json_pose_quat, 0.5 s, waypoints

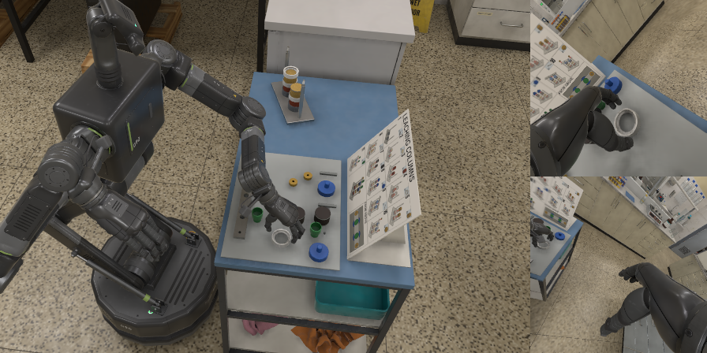R 303 -401 426, 0 0 -100, 100 0 0, 96, tips 15 -12 123, 21 106 124, 4 106 125, -13 107 122, -28 104 102. L 528 -31 44, 0 0 -100, -100 8 0, 68, tips 15 -5 125, 24 -89 126, 6 -88 125, -10 -40 66, -22 -39 59. Base. Camera 708 -855 1283, -18 63 -76, 95 32 3
{"right": {"position": [0.303, -0.401, 0.426], "rotation": [0.000, -0.707, -0.707, 0.002], "gripper": 0.096, "thumb": [0.015, -0.012, 0.123], "index": [0.021, 0.106, 0.124], "middle": [0.004, 0.106, 0.125], "ring": [-0.013, 0.107, 0.122], "little": [-0.028, 0.104, 0.102]}, "left": {"position": [0.528, -0.031, 0.044], "rotation": [0.000, 0.679, -0.734, -0.002], "gripper": 0.068, "thumb": [0.015, -0.005, 0.125], "index": [0.024, -0.089, 0.126], "middle": [0.006, -0.088, 0.125], "ring": [-0.010, -0.040, 0.066], "little": [-0.022, -0.039, 0.059]}, "base": [0.000, 0.000, 0.000]}

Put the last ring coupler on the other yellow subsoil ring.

{"left": {"position": [0.528, -0.031, 0.024], "rotation": [0.001, 0.679, -0.734, -0.001], "gripper": 0.061, "thumb": [0.015, -0.007, 0.125], "index": [0.024, -0.086, 0.126], "middle": [0.006, -0.086, 0.126], "little": [-0.021, -0.039, 0.059]}}
